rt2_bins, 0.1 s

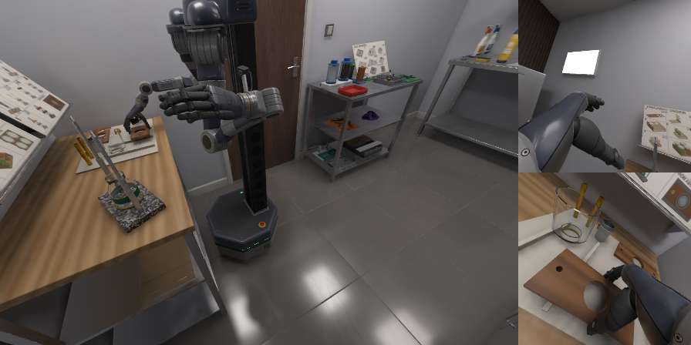R 436 -333 891, 0 8 -100, 100 4 0, 90, tips 15 -5 125, 24 100 126, 6 100 126, -10 40 60, -21 39 54. L 240 475 1221, 92 -28 -26, -38 -63 -68, 96, tips 15 12 123, 21 -106 124, 4 -106 125, -13 -107 122, -28 -104 102. Base. Camera 272 955 1385, -32 -71 -62, -89 45 -5

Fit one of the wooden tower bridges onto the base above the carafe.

0 128 128 130 128 128 128 55 128 128 128 128 128 128 128 128 128 128 129 127 128 128 127 128 128 128 128 128 128 0 128 128 128 128 128 128 128 128 128 128 128 128 128 128 128 128 128 128
